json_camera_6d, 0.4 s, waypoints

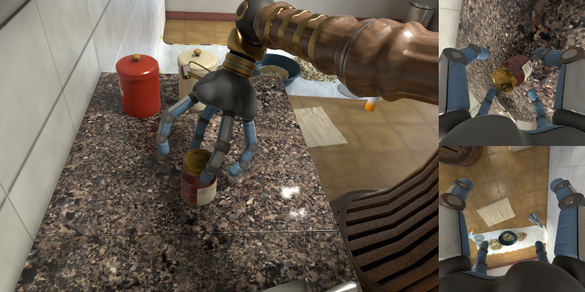R 308 -617 1143, -15 72 67, -57 -62 54, 195, tips 0 -110 179, 109 0 179, 0 109 179, -109 0 179. L -37 25 666, -38 90 22, -22 -32 92, 129, tips 0 75 179, 74 0 178, 0 -74 179, -74 0 178. Camera 554, 6 -74 -67
{"right": {"position": [0.308, -0.617, 1.143], "rotation": [-0.809, 0.300, -0.506, -0.567, -0.624, 0.537], "gripper": 0.195, "thumb": [0.000, -0.110, 0.179], "index": [0.109, 0.000, 0.179], "middle": [0.000, 0.109, 0.179], "ring": [-0.109, 0.000, 0.179]}, "left": {"position": [-0.037, 0.025, 0.666], "rotation": [-0.899, -0.299, -0.319, -0.220, -0.320, 0.922], "gripper": 0.129, "thumb": [0.000, 0.075, 0.179], "index": [0.074, 0.000, 0.178], "middle": [0.000, -0.074, 0.179], "ring": [-0.074, 0.000, 0.178]}}

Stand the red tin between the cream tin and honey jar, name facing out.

{"right": {"position": [0.308, -0.617, 1.144], "rotation": [-0.809, 0.299, -0.507, -0.567, -0.624, 0.538], "gripper": 0.195, "thumb": [0.000, -0.110, 0.179], "index": [0.109, 0.000, 0.179], "middle": [0.000, 0.109, 0.179], "ring": [-0.109, 0.000, 0.179]}, "left": {"position": [-0.082, -0.096, 0.694], "rotation": [-0.866, 0.038, -0.499, -0.445, -0.515, 0.733], "gripper": 0.138, "thumb": [0.000, 0.079, 0.179], "index": [0.079, 0.000, 0.178], "middle": [0.000, -0.079, 0.178], "ring": [-0.079, 0.000, 0.178]}}
